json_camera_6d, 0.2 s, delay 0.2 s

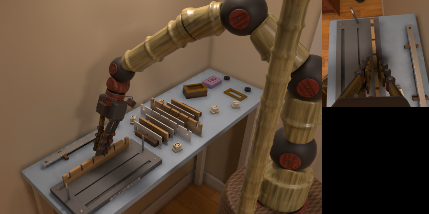R -204 136 1119, -30 91 28, -70 -41 58, 19. Camera 834, 2 -83 -56
{"arm": {"position": [-0.204, 0.136, 1.119], "rotation": [-0.644, 0.017, -0.765, -0.702, -0.410, 0.582], "gripper": 0.019}}

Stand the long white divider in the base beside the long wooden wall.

{"arm": {"position": [-0.153, 0.082, 1.142], "rotation": [-0.847, -0.058, -0.528, -0.436, -0.492, 0.753], "gripper": 0.014}}
